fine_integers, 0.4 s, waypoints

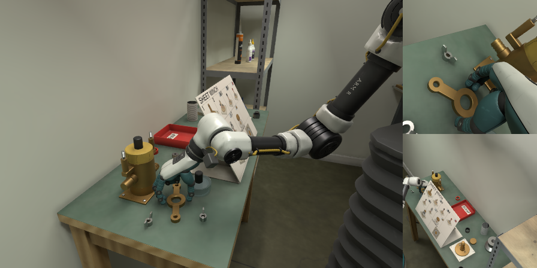R 473 -380 18, 0 0 -100, 93 -36 0, 56, tips 15 11 125, 24 82 126, 7 83 126, -10 41 62, -22 40 55. Base. Camera 608 93 434, -37 -83 -41, -91 40 1
47345,-38000,1760,-25846,-17820,55,5616,1504,1132,12455,2422,8247,12583,681,8251,12565,-987,4064,6242,-2195,3997,5537,0,0,0

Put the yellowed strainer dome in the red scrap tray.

48576,-39627,15906,-25726,-18035,16,5513,1501,1120,12467,2422,8144,12584,581,8150,12565,-986,4071,6618,-2189,3970,5893,4,-5,2
